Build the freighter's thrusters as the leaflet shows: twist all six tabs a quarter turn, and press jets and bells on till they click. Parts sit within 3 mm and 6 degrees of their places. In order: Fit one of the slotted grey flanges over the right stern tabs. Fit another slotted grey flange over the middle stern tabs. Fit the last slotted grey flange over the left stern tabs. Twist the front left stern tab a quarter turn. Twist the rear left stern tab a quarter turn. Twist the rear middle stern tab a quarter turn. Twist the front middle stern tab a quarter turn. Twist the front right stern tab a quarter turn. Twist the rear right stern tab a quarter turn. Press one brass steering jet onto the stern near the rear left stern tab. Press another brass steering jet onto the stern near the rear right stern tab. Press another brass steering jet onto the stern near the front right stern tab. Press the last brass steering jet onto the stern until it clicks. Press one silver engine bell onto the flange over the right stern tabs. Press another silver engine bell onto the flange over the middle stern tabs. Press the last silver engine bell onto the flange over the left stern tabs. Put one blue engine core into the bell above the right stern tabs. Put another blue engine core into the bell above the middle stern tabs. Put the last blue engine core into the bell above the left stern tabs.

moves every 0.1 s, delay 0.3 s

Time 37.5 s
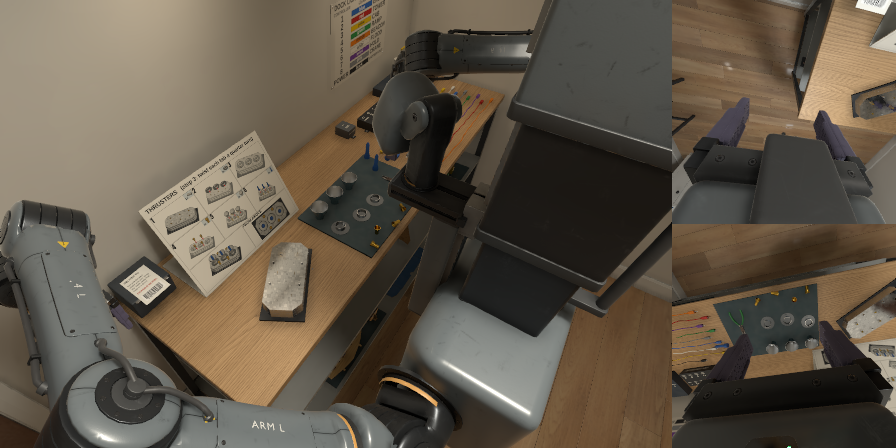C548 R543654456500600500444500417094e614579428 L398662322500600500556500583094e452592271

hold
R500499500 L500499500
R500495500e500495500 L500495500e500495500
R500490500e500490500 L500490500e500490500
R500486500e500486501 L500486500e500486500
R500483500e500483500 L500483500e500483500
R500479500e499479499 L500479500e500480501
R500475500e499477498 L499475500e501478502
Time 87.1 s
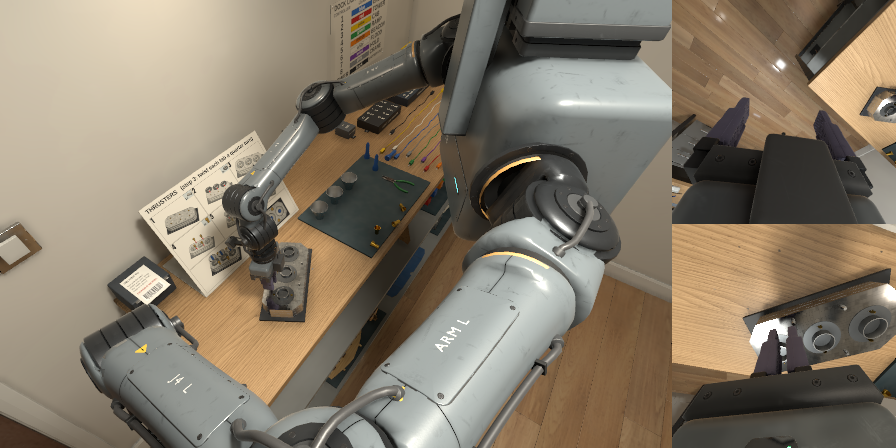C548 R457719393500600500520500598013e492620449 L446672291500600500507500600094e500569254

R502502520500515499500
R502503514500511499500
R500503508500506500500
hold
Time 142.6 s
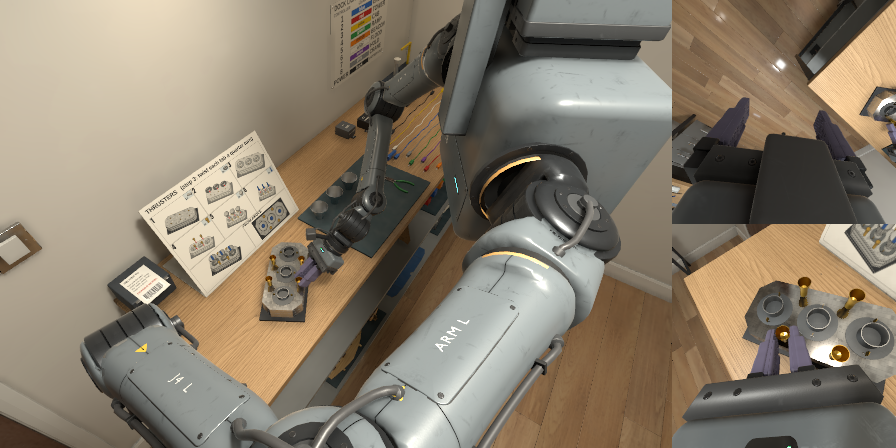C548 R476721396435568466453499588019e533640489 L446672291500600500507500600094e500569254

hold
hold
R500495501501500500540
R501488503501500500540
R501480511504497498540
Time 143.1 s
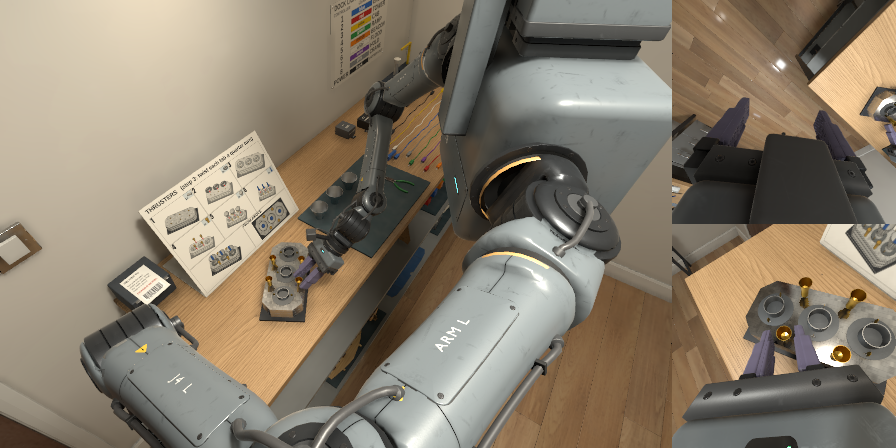C548 R476721396435567466453499588030e533640489 L446672291500600500507500600094e500569254

R503476521508494496538
R504478534513490494500
R507486544517486492500
R507494552519484491500
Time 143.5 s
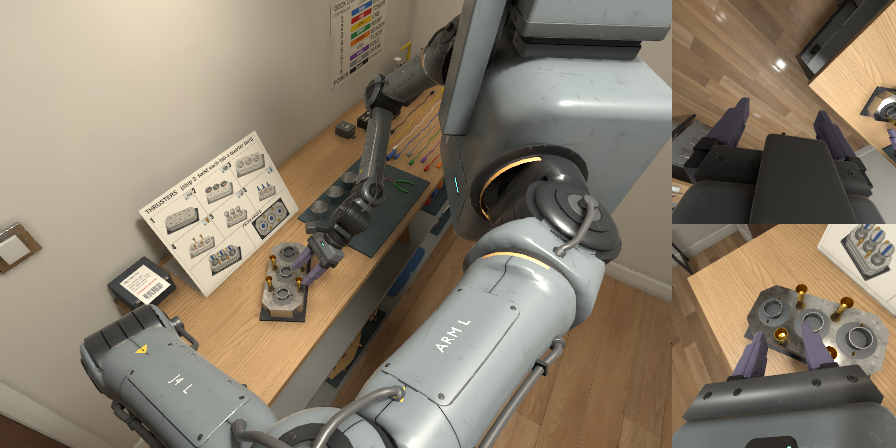C548 R477715399437570467450496586057e533637492 L446672291500600500507500600094e500569254

R508500555519482489500
R509502556518481488500
R509502557517480487500
R509503557516480486500
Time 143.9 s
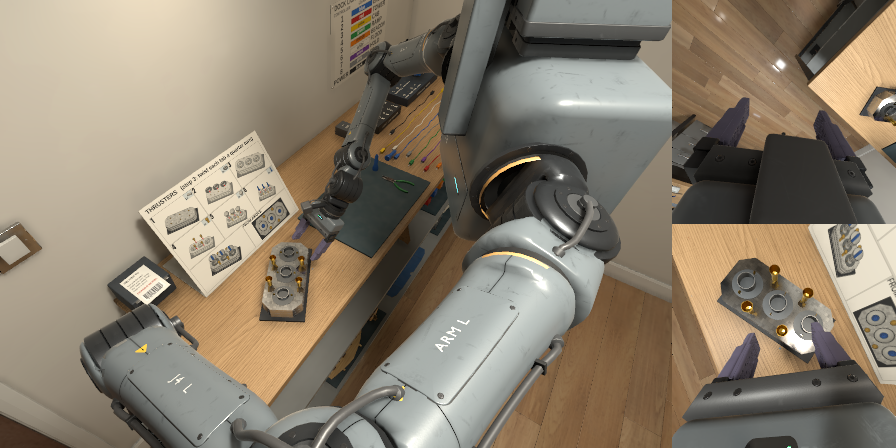C548 R480710421454586476429481568073e534618507 L446672291500600500507500600094e500569254

R509503557515479486500
R510504556514479485500e494482505
R510507555512479485500e491486501
R507512547509482487500
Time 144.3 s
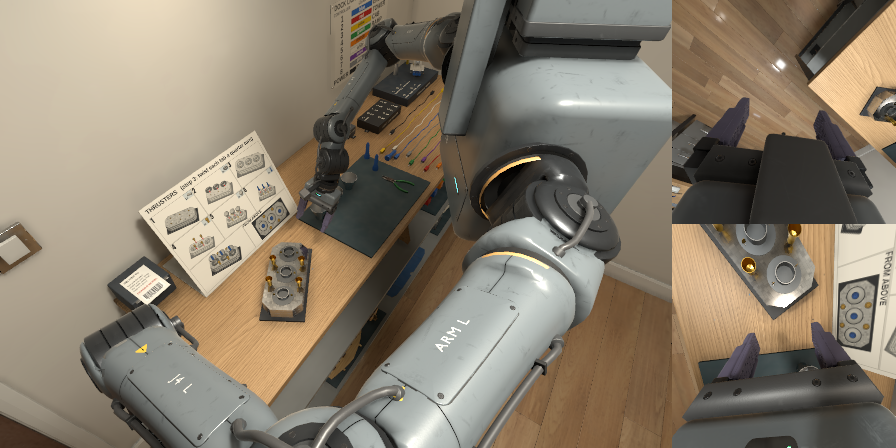C548 R483710443474596486411482542073e534609511 L446672291500600500507500600094e500569254

R506517537507486489500
R504516521504491493500
R502511510502496497500
R501506503501499499500
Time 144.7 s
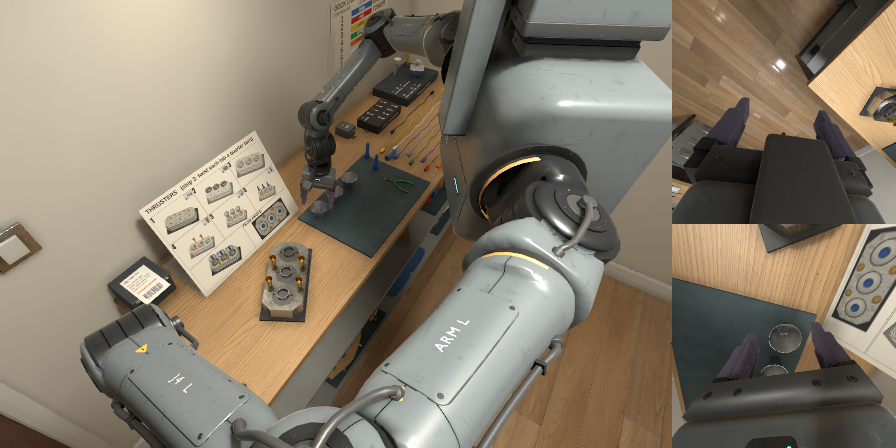C548 R486715466497600499401497510073e531604512 L446672291500600500507500600094e500569254

hold
hold
hold
R500505501
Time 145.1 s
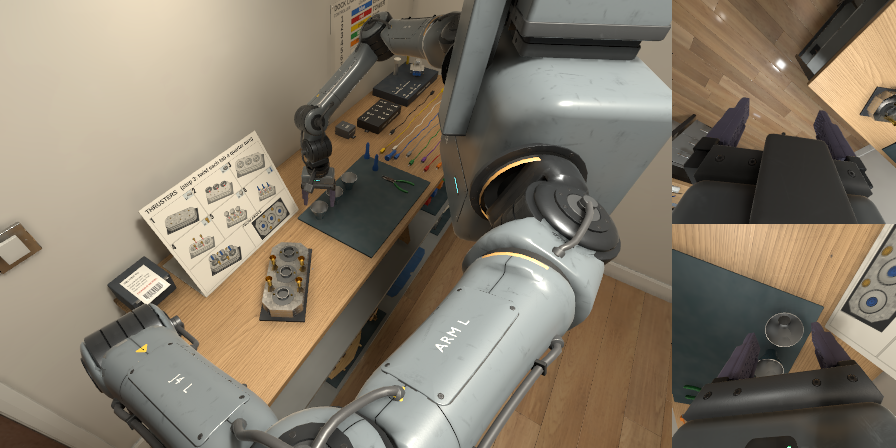C548 R487718469500600500400500507073e529605511 L446672291500600500507500600094e500569254

R499511501
R500517500
R500519500500500500489
R500516500
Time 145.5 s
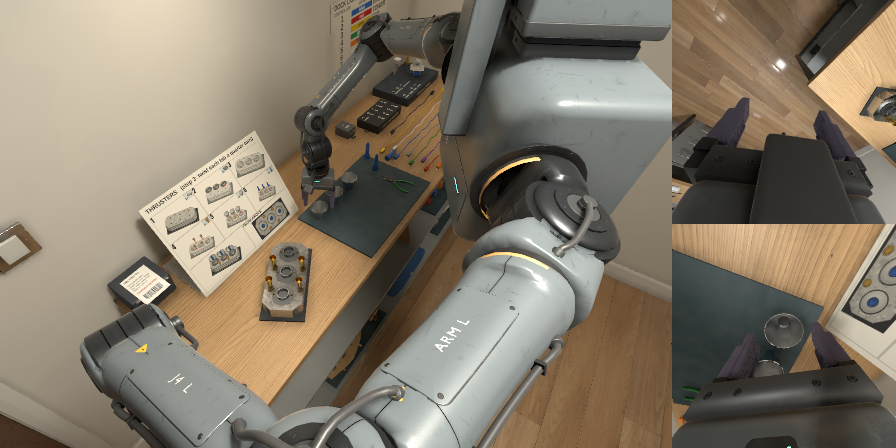C548 R487720469500600500400500507073e529605511 L446672291500600500507500600094e500569254

R500511501
R500505500
hold
R500500500
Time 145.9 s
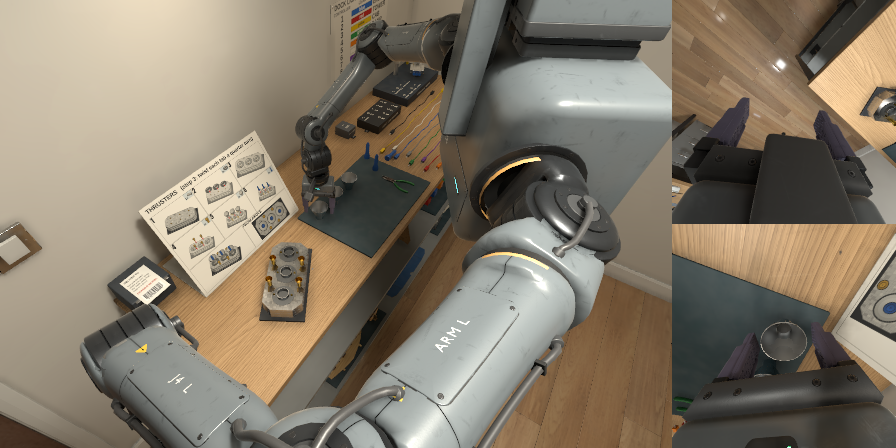C548 R487728469500600500400500507063e528610508 L446672291500600500507500600094e500569254

R500500500500501500460
R500500500500501500460
R500500500500500500490
R500500500500499500490
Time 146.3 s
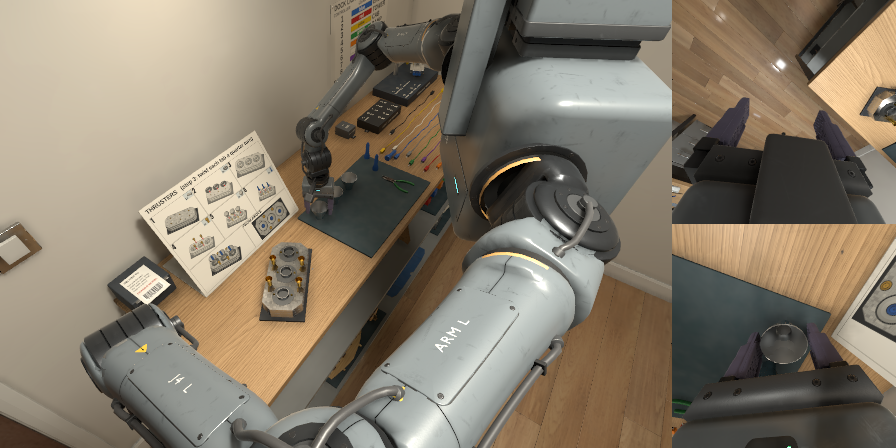C548 R487728469500600500400500507056e528610508 L446672291500600500507500600094e500569254

R500500500500500500490
hold
hold
hold
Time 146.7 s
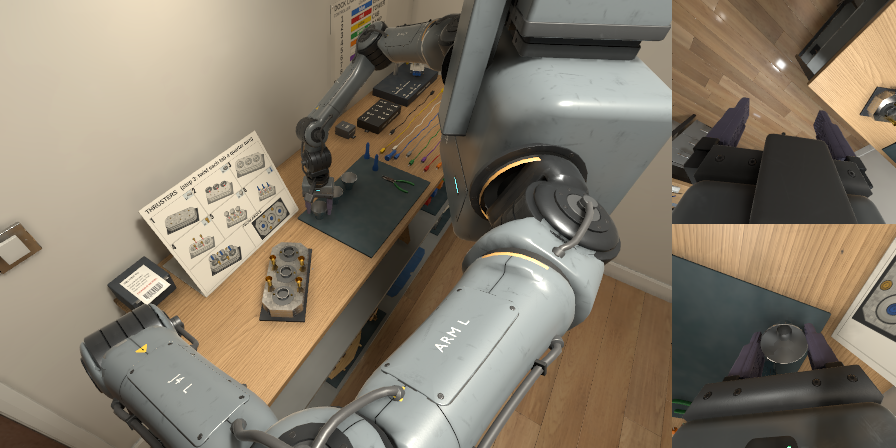C548 R487728469500600500400500507056e527610508 L446672291500600500507500600094e500569254

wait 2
R496497493
R492492483500499500500
R485486469
R480481457500499500500
R477477450500498500500
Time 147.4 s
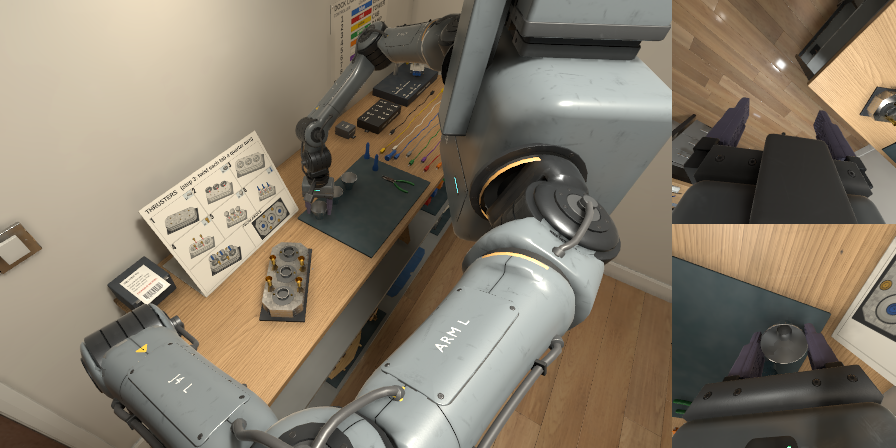C548 R486727467500600500400500507056e526610507 L446673291500600500507500600094e500569254

R477476448
R476476448500499500500
R476478449500499500500
R480484456500499500500
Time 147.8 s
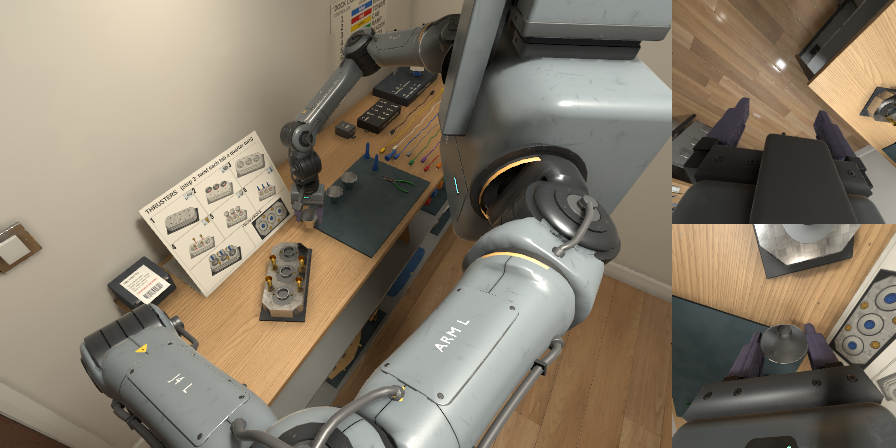C548 R477718448500600500400500505056e514612497 L446672291500600500507500600094e500569254

R484491465500499500500
R491499479500499500500
R495503491
R499503498
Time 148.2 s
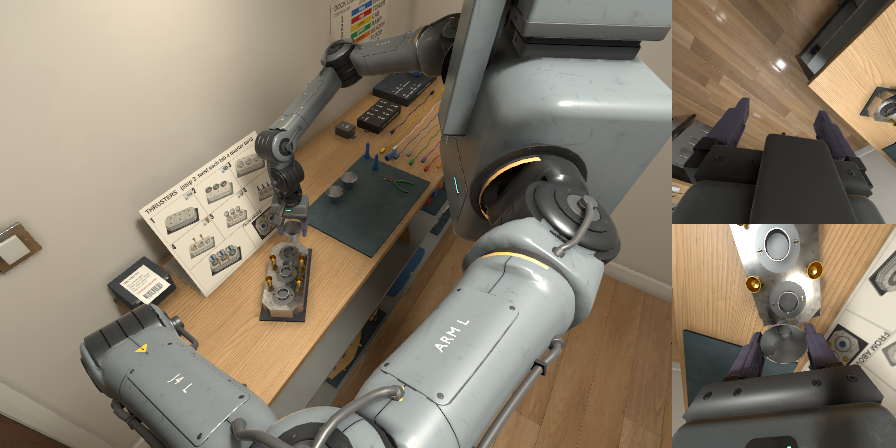C548 R468710427500600500400500504056e502612484 L446672291500600500507500600094e500569254

R500501499
hold
hold
R500504500
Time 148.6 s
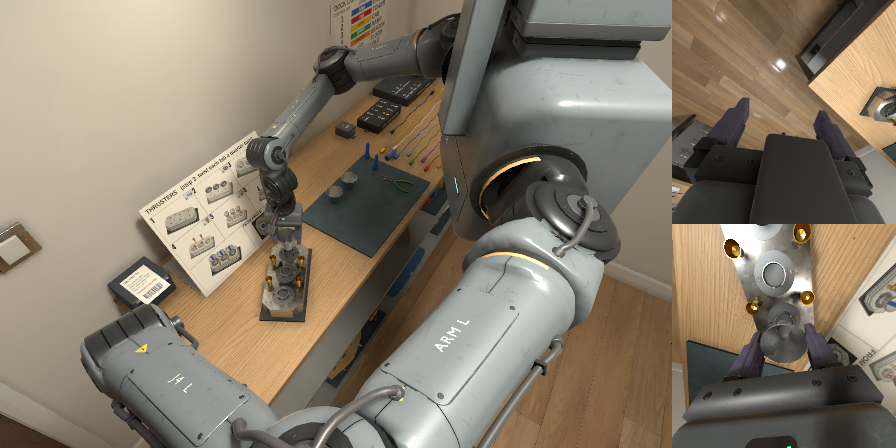C548 R466711423500600500400500503056e500613481 L446672291500600500507500600094e500569254

R500508501
R500511500501500499500
R500511500
R500510500
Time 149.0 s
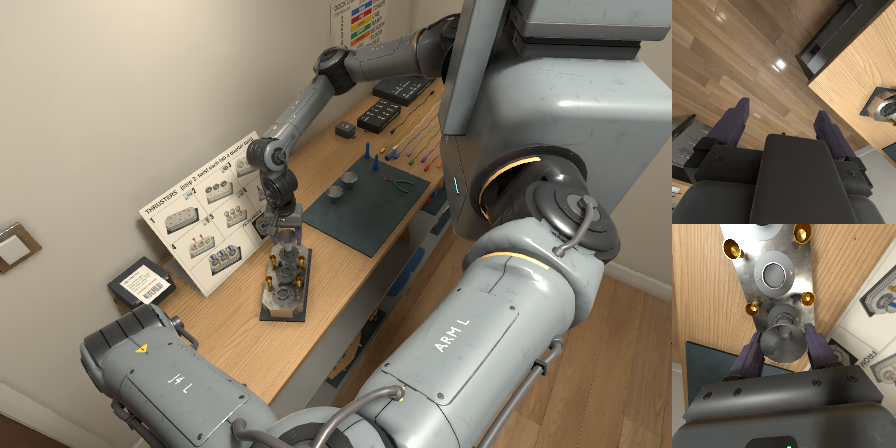C548 R466713423500600500400500503056e500614481 L446672291500600500507500600094e500569254

R500508501
R500506500
R500505500
R501505500
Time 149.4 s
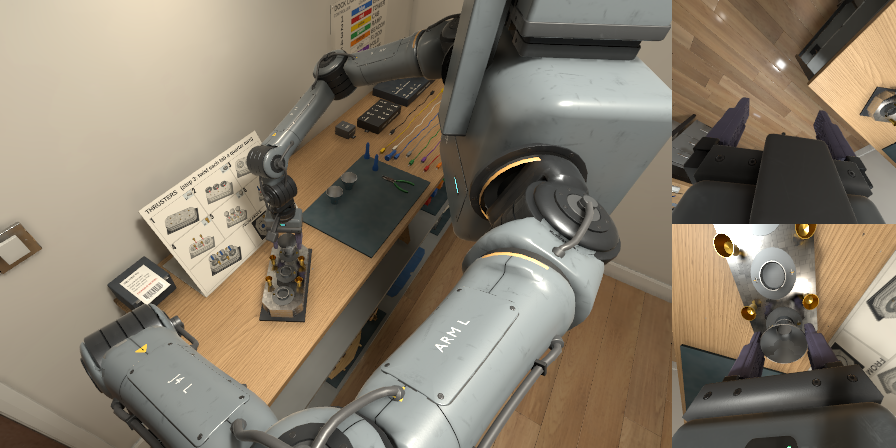C548 R466717423501600501400501503056e500615479 L446672291500600500507500600094e500569254

R501506501
R502508501
R503511501
R504513502
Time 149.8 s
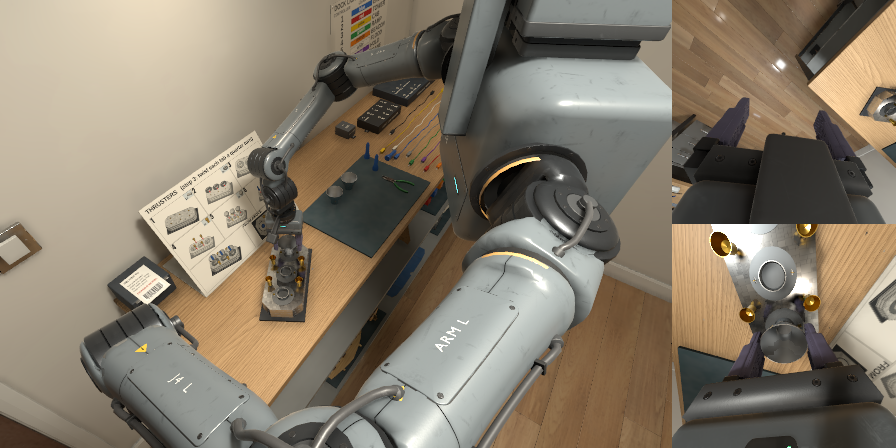C548 R466718423501600501400501503056e500616479 L446672291500600500507500600094e500569254

R506513502
R505512502
hold
hold
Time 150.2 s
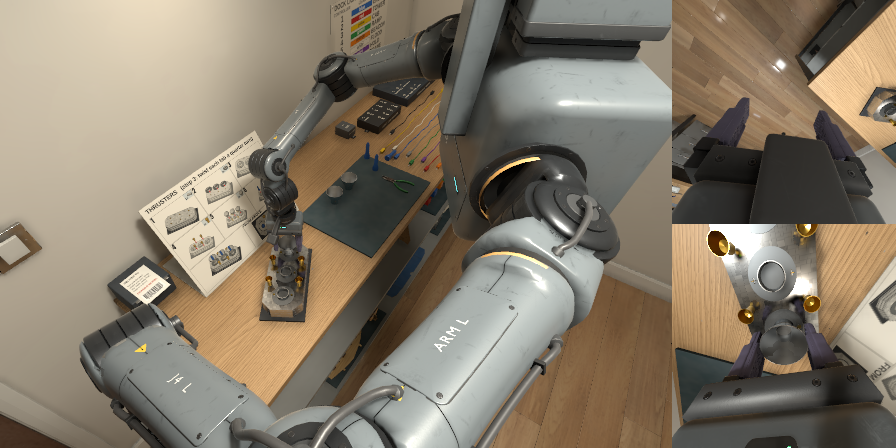C548 R466719423500600501400500503056e501617479 L446672291500600500507500600094e500569254

R503507501
R501503501
R500500500
R499497500
hold
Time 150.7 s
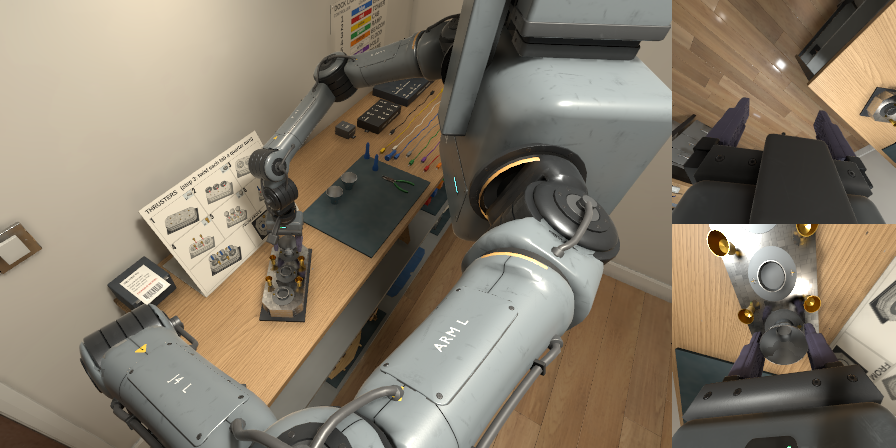C548 R466719423500600501400500503056e501617479 L446673291500600500507500600094e500569254

R498497500
hold
hold
R499499500
R500500500500500500512
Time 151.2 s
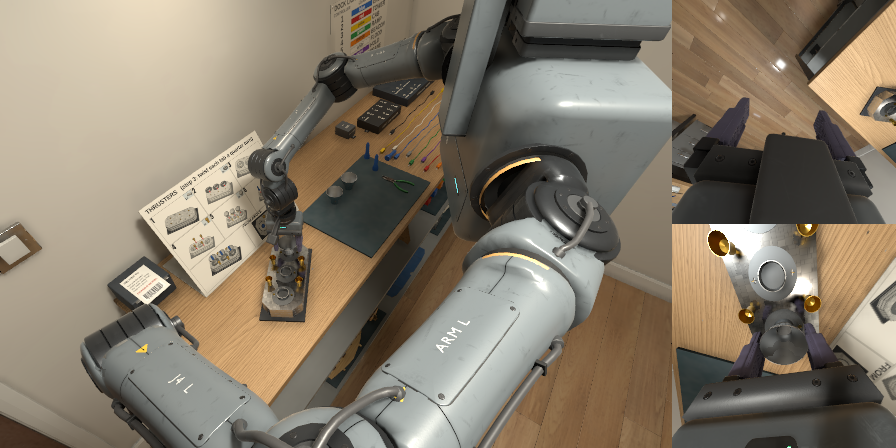C548 R466719423501600501400501503056e500617478 L446672291500600500507500600094e500569254

hold
hold
hold
hold
hold
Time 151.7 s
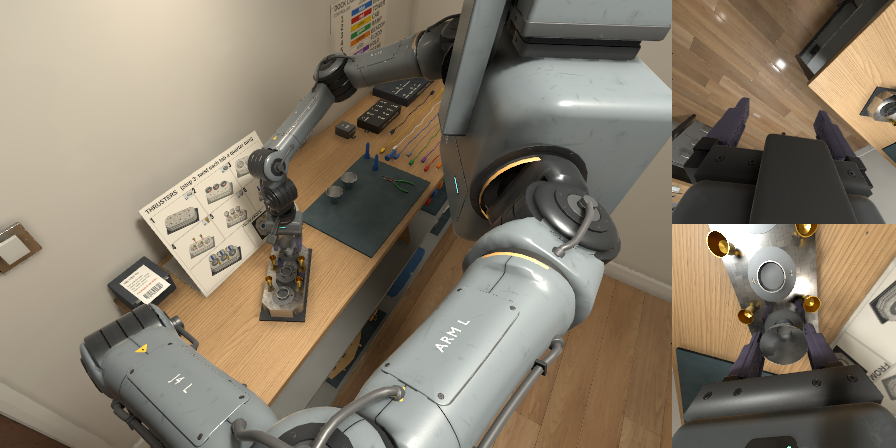C548 R466719423501600501400500503062e500617478 L446672291500600500507500600094e500569254

hold
hold
R501501500
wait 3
R500495501
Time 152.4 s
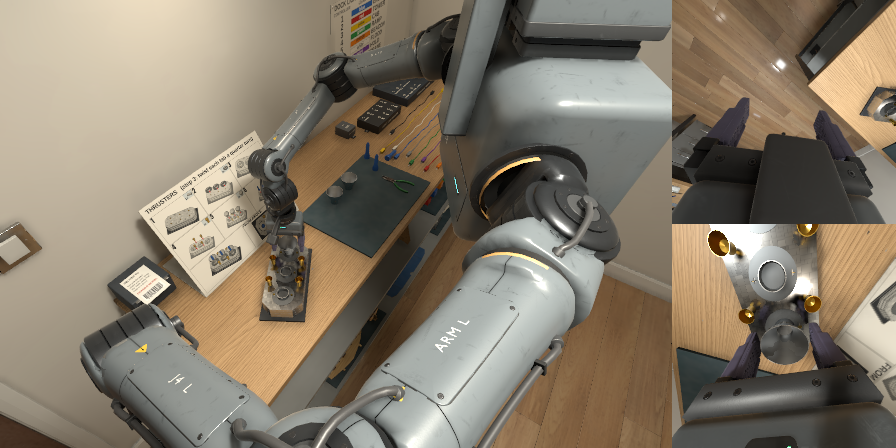C548 R466719423501600501400501503068e500617478 L446672291500600500507500600094e500569254

R500488501500500500505
R502479505
R506473511
R513476525500501500500
R520482537
